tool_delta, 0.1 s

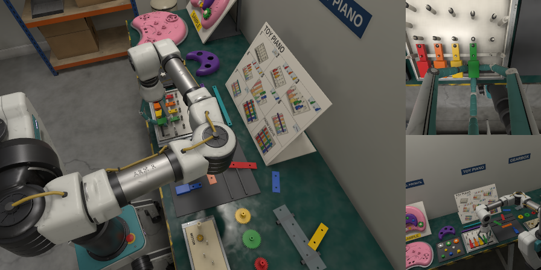R -197 779 624, 0 100 1, -27 1 -96, 29, tips 0 -20 199, 19 11 199, -18 11 199. Base. Camera 812, -4 82 58, 100 5 0

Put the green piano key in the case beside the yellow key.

R500500501500500500502t500498500i501501500m499501500 B500500500
